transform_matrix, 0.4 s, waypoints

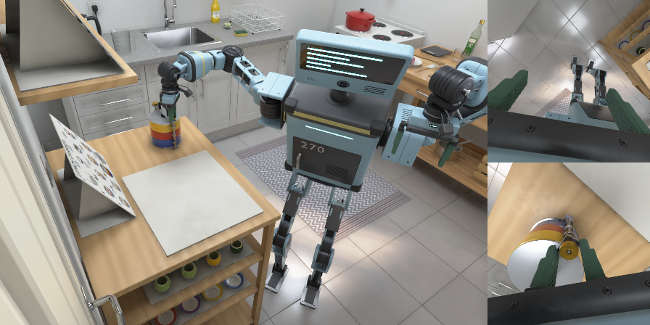R 140 -673 172, 0 0 -100, 95 32 0, 31. L 341 266 434, 0 0 -100, 0 -100 0, 110. Base. Camera 1235 118 970, -73 -29 -62, -41 91 6
right matrix: -0.320 0.947 -0.001 0.140 0.947 0.320 0.002 -0.673 0.002 0.000 -1.000 0.172; gripper: 0.031
left matrix: 1.000 0.002 0.002 0.341 0.002 -1.000 -0.002 0.266 0.002 0.002 -1.000 0.434; gripper: 0.110
base: 0.000 0.000 0.000

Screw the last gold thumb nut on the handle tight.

right matrix: -0.202 0.979 -0.001 0.141 0.979 0.202 0.002 -0.674 0.002 0.000 -1.000 0.173; gripper: 0.000
left matrix: 1.000 0.002 0.001 0.341 0.002 -1.000 0.000 0.266 0.001 0.000 -1.000 0.435
